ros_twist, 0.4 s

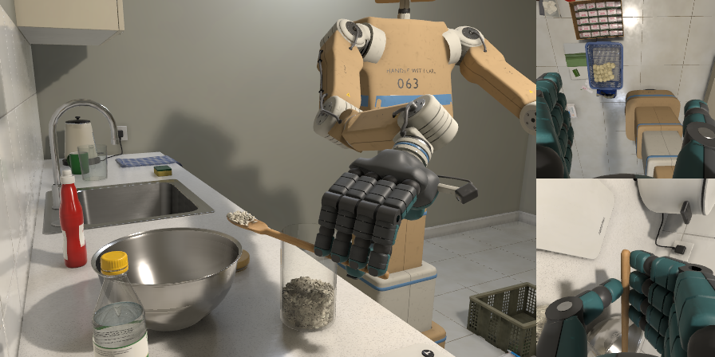R 684 -645 182, 28 -71 -64, 30 -57 77, 6, tips 0 -17 180, 43 15 183, 14 15 183, -14 15 183, -43 15 183. L 653 241 101, 0 0 -100, 0 -100 0, 156, tips 0 97 180, 43 -93 183, 14 -93 183, -14 -93 183, -43 -93 183. Camera 1159 -1004 425, -88 41 -22, 43 90 0

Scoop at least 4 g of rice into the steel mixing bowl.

right_twist: {linear: {x: -0.055, y: -0.185, z: 0.001}, angular: {x: 0.00, y: -0.04, z: -0.13}}
right_gripper: {position: 0.000}
right_thumb: {thumb_x: 0.000, thumb_y: 0.000, thumb_z: 0.000}
right_index: {index_x: 0.000, index_y: 0.000, index_z: 0.000}
right_middle: {middle_x: 0.000, middle_y: 0.000, middle_z: 0.000}
right_ring: {ring_x: 0.000, ring_y: 0.000, ring_z: 0.000}
right_little: {little_x: 0.000, little_y: 0.000, little_z: 0.000}
left_twist: {linear: {x: 0.000, y: 0.000, z: 0.000}, angular: {x: 0.00, y: 0.00, z: 0.00}}
left_gripper: {position: 0.156}
left_thumb: {thumb_x: 0.000, thumb_y: 0.000, thumb_z: 0.000}
left_index: {index_x: 0.000, index_y: 0.000, index_z: 0.000}
left_middle: {middle_x: 0.000, middle_y: 0.000, middle_z: 0.000}
left_ring: {ring_x: 0.000, ring_y: 0.000, ring_z: 0.000}
left_little: {little_x: 0.000, little_y: 0.000, little_z: 0.000}
